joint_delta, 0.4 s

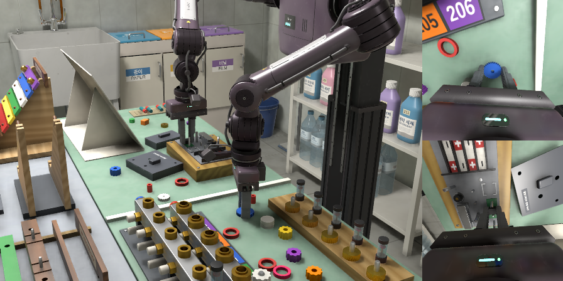R joints 95 12 -118 88 -63 6 -105, 472 -33 61, 0 0 -100, 100 2 0, 16. L joints 92 55 -123 91 -58 1 -73, 472 335 15, 0 0 -100, -33 -94 0, 38. Torso joints 755. Base. Camera 981 1291 613, -38 -85 -37, -91 40 0

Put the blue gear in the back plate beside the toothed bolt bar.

R498499498498502498499493 L500501500504501494503490
